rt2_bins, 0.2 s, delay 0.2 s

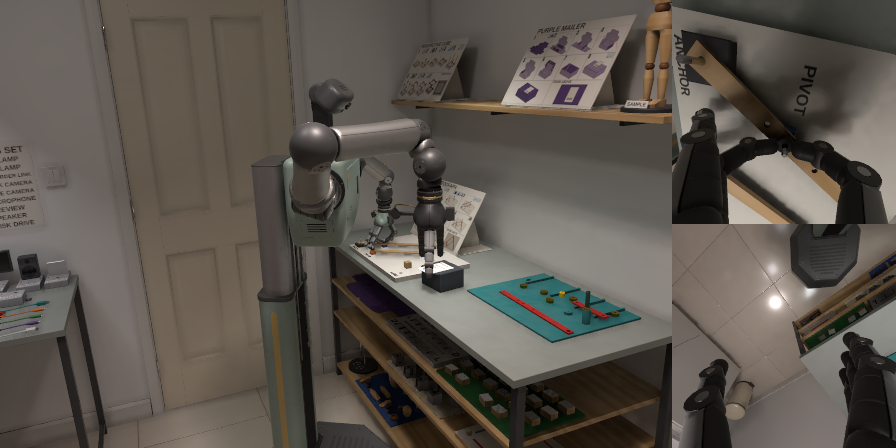R 378 -346 351, 0 -1 -100, 0 100 -1, 126, tips 0 -75 145, 23 74 147, 0 74 147, -23 74 147. L 131 747 40, -3 -3 -100, 78 62 -4, 12, tips 0 16 128, 23 -84 144, 0 -13 130, -23 -87 141. Base. Camera 425 -1599 800, -21 94 -27, 98 20 -5

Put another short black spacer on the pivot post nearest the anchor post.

0 128 128 128 128 128 128 0 128 128 128 128 128 128 128 128 128 128 128 128 128 128 128 128 128 128 218 128 131 128 128 126 126 128 124 129 128 128 128 128 128 128
